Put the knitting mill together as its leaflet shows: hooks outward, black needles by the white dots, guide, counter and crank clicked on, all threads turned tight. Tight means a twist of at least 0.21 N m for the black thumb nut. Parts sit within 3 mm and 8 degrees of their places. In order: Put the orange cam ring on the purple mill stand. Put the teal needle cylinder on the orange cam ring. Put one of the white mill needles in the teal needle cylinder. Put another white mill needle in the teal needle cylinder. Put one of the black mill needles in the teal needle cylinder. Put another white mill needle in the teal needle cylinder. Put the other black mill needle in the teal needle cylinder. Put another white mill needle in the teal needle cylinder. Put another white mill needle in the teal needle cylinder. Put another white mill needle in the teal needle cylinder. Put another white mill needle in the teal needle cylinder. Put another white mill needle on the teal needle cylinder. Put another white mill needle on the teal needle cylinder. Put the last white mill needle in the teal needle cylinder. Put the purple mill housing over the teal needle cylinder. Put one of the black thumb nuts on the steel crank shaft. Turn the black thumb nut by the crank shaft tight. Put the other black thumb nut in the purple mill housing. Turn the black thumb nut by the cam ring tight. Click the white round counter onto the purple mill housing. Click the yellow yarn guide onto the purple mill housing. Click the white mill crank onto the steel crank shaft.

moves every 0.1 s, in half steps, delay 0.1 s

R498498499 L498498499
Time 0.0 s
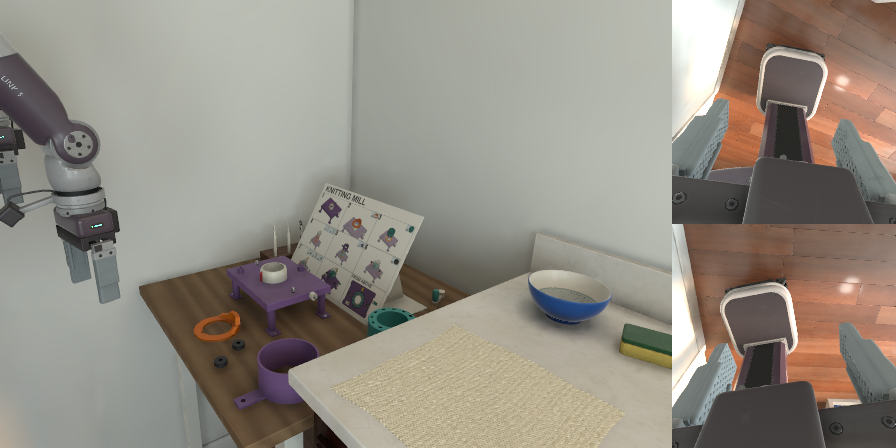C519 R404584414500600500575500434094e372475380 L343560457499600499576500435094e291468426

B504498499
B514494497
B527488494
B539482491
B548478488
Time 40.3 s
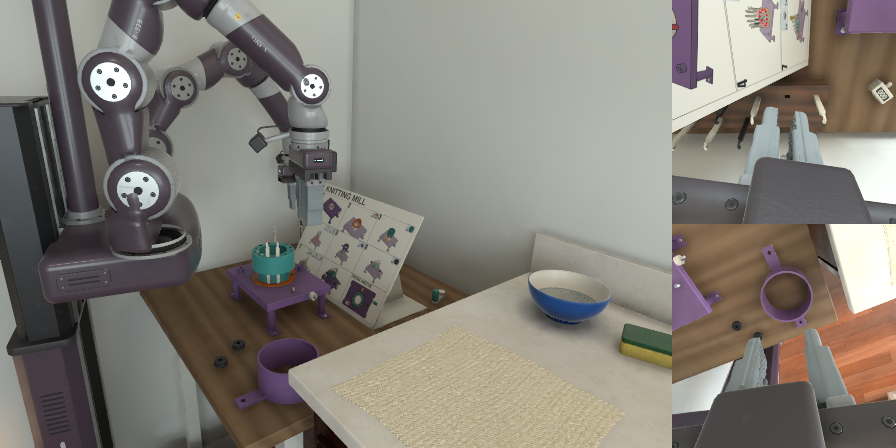C519 R488565445500600500537500407037e432468434 L470602587501600495410499456013e431496558

L549516582501480498500
L534532556501486498500
L518544530
L508552511504496497500
L502550501
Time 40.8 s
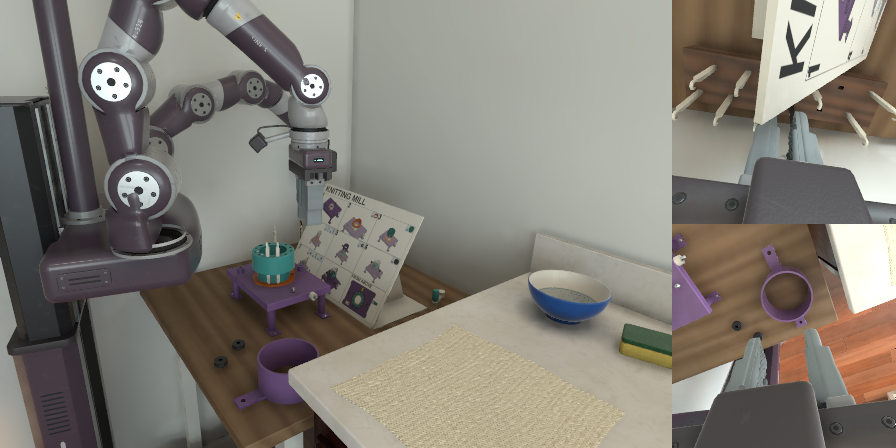C519 R488565446500600500537500407037e432468434 L481609606502600494418499443013e438513569

L499542497
L499528497
L499512497500500500500
hold
hold
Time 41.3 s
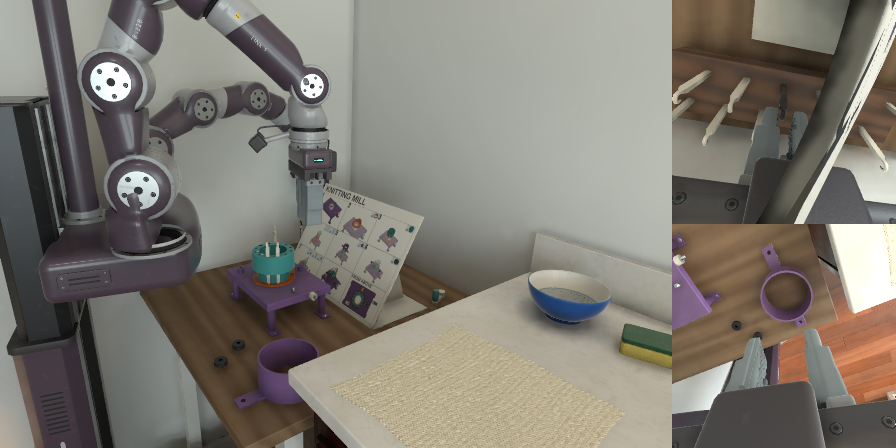C519 R488565446500600500537500407037e432468434 L482618606503600495419500442013e440519570

hold
hold
hold
L499498497
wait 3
Re494510499 L499510497500500500504
L499524497
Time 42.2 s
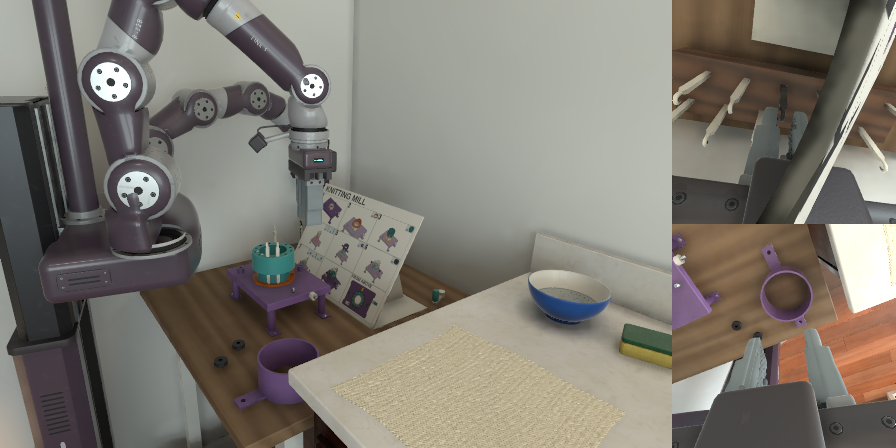C519 R488565446499600500537500407037e432468434 L482618606503600496419500442013e440519570

L499534497
L500536500
L499536497
L499526497
L498512499
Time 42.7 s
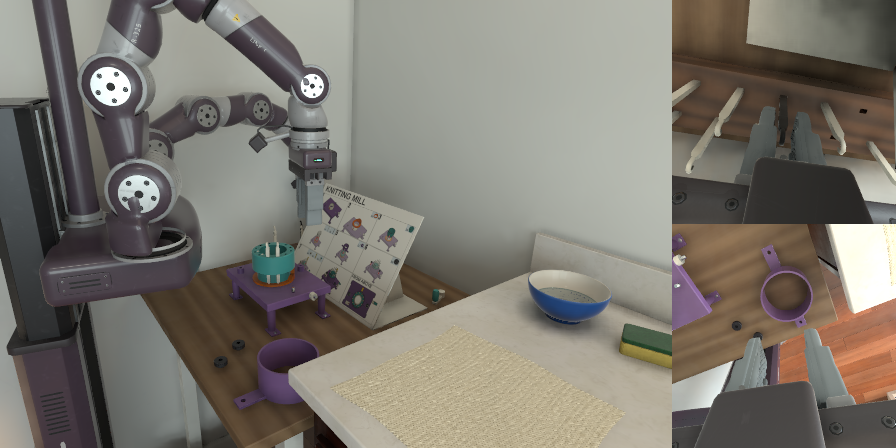C519 R488565446500600500537500407037e431469434 L482628606503600495419499442017e441526571

hold
hold
hold
L499498497501500498483
hold
hold
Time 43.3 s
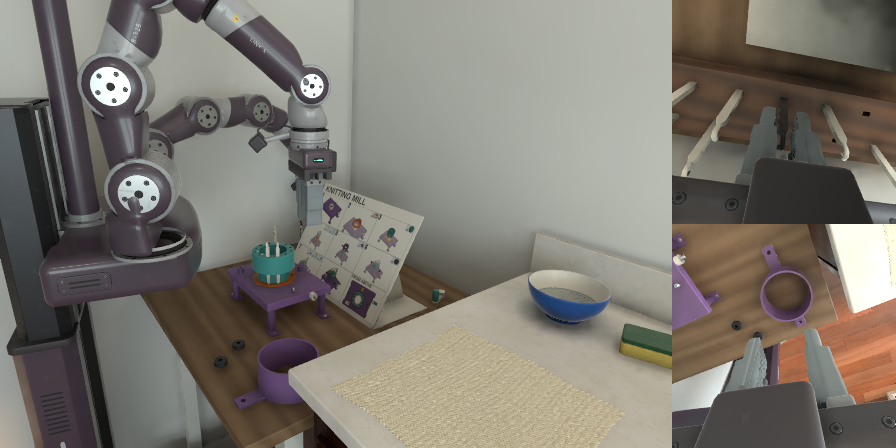C519 R488565446500600500537500407037e431469434 L482629606503600496419500442007e441527571

hold
L498486499
L498466499
L498444499
L497426496
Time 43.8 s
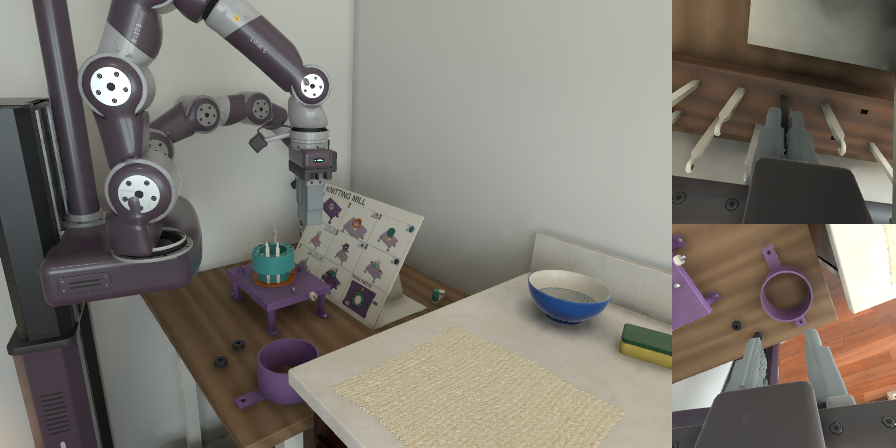C519 R488565446499600500537500407037e431469434 L482626606504600496419501442007e440524571

L496418495499498502500
L493416492499496502500
L481420481499488502500
L463426463499472502500
L444434443498458499500
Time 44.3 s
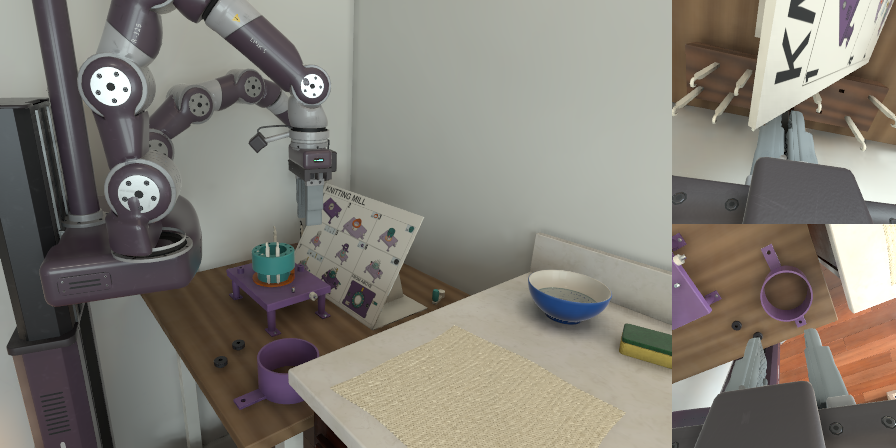C519 R488565446499600500537500407037e431469434 L480605604504600496421501438007e436509566

L430442427497448501500
L425448415497440501500
L430456406497438501500
L443464398496438503500
L457474389496436503500
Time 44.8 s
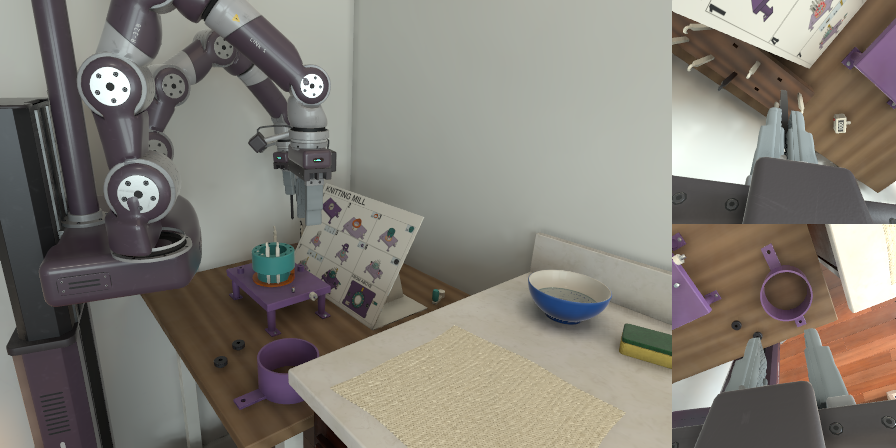C519 R487565445499600500537500407037e431469434 L463590585506600499460502408007e421486551

L469484382496436503500
L477490377497438501500
L482494375497440501500
L484496376496440500500
L486494377496440500500
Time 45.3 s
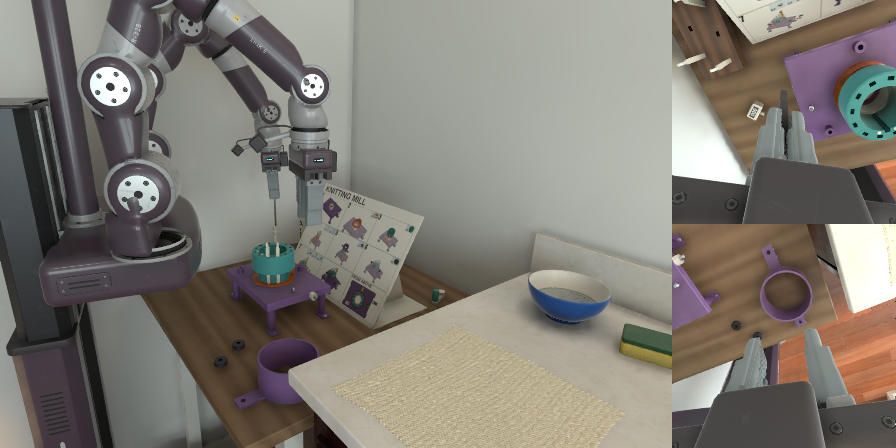C519 R488565445499600500537500407037e431469434 L456586554505600502517502401007e412476532

L487494375496440500500
L486496377496440500500
L485500383496442500500
L486506402496452500500
L491514432496468500500
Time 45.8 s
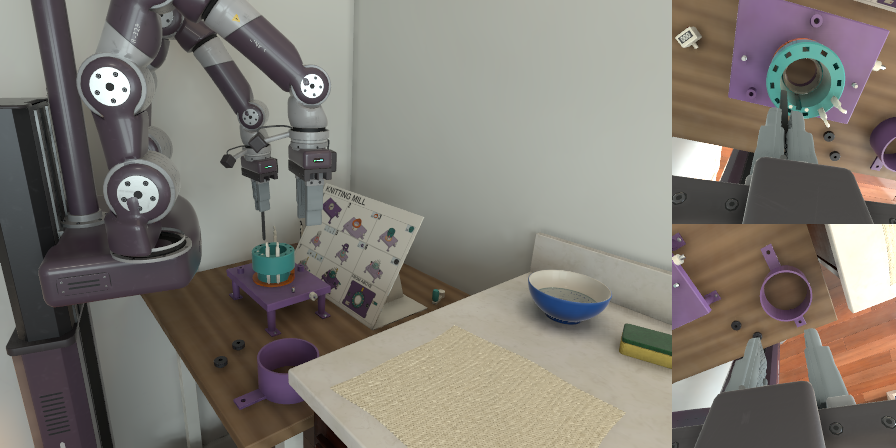C519 R487565445499600500537500407037e431469434 L452585522503600505566501425007e406473519

L494514461496482500500
hold
L499502497
hold
hold
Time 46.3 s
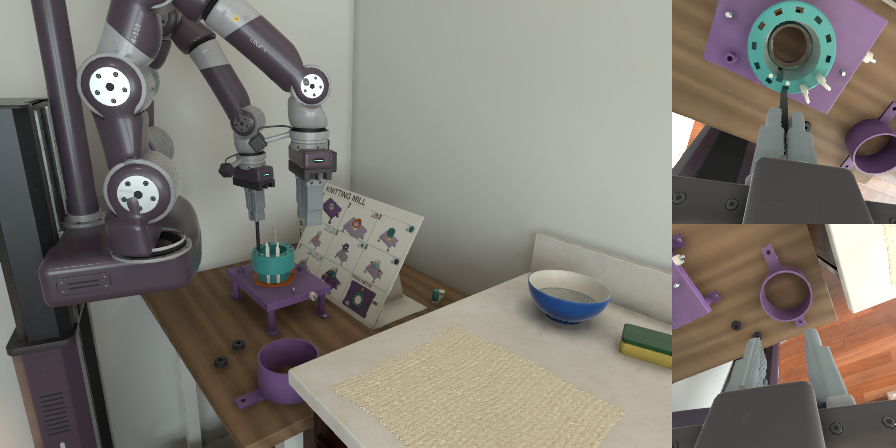C519 R488565445500600500537500407037e431469434 L451587512503600504577500437007e408474516

L498498499
L498500499500498500500
L500502500
L503508499
L503516499500498500500
L500528500
